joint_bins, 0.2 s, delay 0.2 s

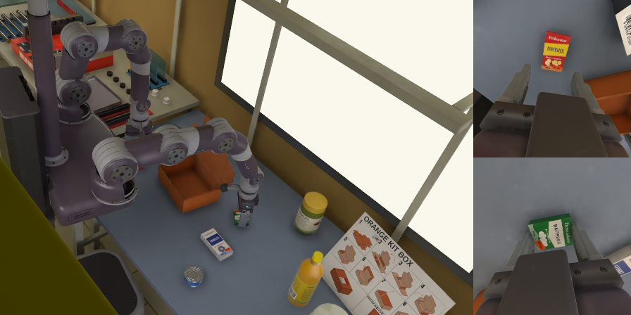R joints 3 83 -5 70 -1 30 25, 551 -218 17, 0 -1 -100, -46 -89 0, 65. L joints 2 12 68 97 -1 2 63, 308 197 97, 1 0 -100, 89 -45 1, 71. Torso joints 723. Base. Camera -300 -1107 1358, 49 58 -65, 84 -52 17

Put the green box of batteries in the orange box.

128 113 129 140 128 129 128 162 128 128 128 128 128 128 128 193 128 128 128 128
